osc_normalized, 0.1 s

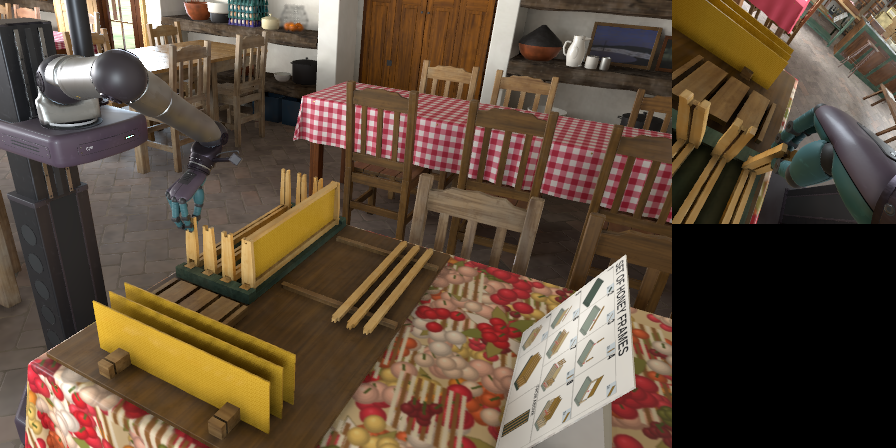R 373 60 911, 4 -4 -100, -5 -100 4, 5, tips 16 35 124, 25 54 126, 7 55 125, -10 43 56, -22 42 51. Base. Camera 1234 -802 1526, -41 79 -45, 88 48 5

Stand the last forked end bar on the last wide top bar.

[0.001, -0.006, -0.014, 0.000, 0.000, 0.000, 1.00, 0.000, 0.000, 0.000, 0.000, 0.000, 0.000, 0.000, 0.000, 0.000, 0.000, 0.000, 0.000, 0.000, 0.000, 0.000, 0.000, 0.000, 0.000]
